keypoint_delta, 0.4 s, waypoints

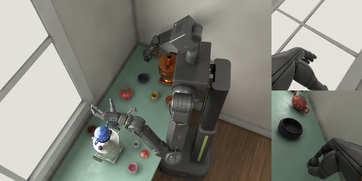R -54 1678 1359, 0 100 1, -95 0 -31, 12, tips 13 21 104, 13 55 105, 5 37 54, -8 33 49, -18 34 43. L -265 1109 643, -51 -2 86, 82 30 50, 81, tips 13 10 103, 18 -89 104, 3 -90 105, -11 -90 102, -24 -88 86. Base. Camera 1748, -8 84 54, 100 9 0

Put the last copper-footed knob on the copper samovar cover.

R430438427486500500513500498t501514496i502486495m500500499r500501499l500500500 L498501500 B500500500
